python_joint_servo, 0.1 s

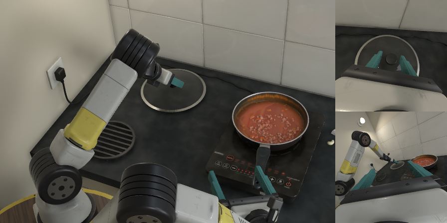R joints 24 19 -1 119 68 92 48, 500 -94 1171, 11 99 -7, 98 -12 -17, 110. L joints 6 45 -55 109 113 34 73, 577 597 908, 56 34 -76, 52 -86 0, 60. Camera 109 -889 2240, 20 69 -69, 94 -34 -7
right.servo_j([0.424, 0.333, -0.013, 2.071, 1.182, 1.614, 0.845])
right.gripper.move(0.110)
left.servo_j([0.103, 0.788, -0.952, 1.897, 1.971, 0.598, 1.273])
left.gripper.move(0.060)

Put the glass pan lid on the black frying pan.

left.gripper.move(0.020)
